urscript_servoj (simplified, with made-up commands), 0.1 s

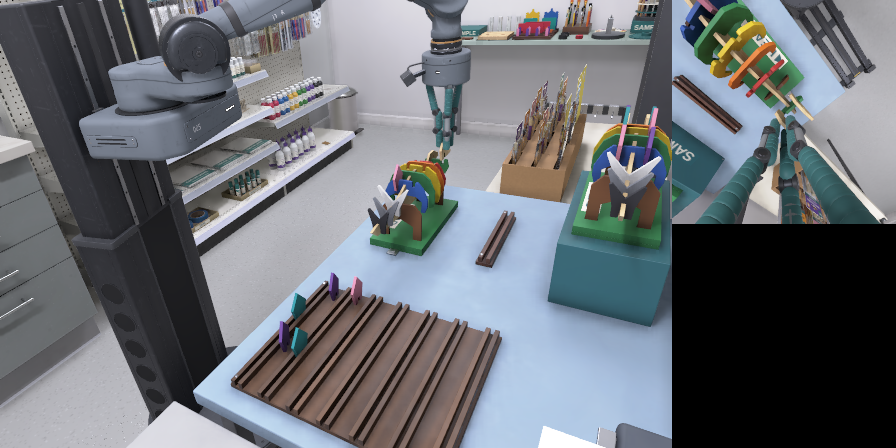R joints 18 -58 65 52 -21 74 -57, 595 274 955, 1 0 -100, -97 23 -1, 11. Torso joints 853. Base. Camera 696 -759 1342, -31 81 -49, 95 30 -9
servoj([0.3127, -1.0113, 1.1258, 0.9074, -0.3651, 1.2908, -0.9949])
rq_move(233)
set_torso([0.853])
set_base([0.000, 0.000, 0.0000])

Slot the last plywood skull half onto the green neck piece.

servoj([0.3195, -1.0192, 1.1396, 0.9100, -0.3596, 1.2694, -0.9866])
rq_move(255)
set_base([0.000, 0.000, 0.0004])
